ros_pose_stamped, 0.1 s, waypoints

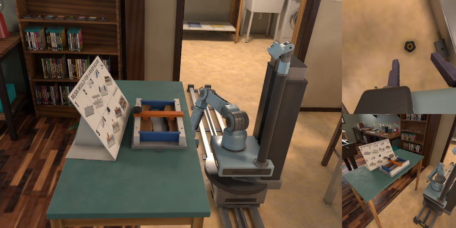R 266 -445 107, -9 -46 -88, -98 21 -1, 62. Base. Camera 603 1589 1555, -8 -87 -49, -100 6 5
pose: {position: {x: 0.2656, y: -0.4451, z: 0.1073}, orientation: {x: 0.608, y: -0.755, z: 0.156, w: 0.188}}
gripper: {position: 0.0622}
base: {forward: 0.0000, left: 0.0000, turn_left: 0.000}

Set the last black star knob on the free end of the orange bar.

pose: {position: {x: 0.2680, y: -0.4381, z: 0.0952}, orientation: {x: 0.581, y: -0.775, z: 0.150, w: 0.200}}
base: {forward: 0.0000, left: 0.0006, turn_left: 0.000}
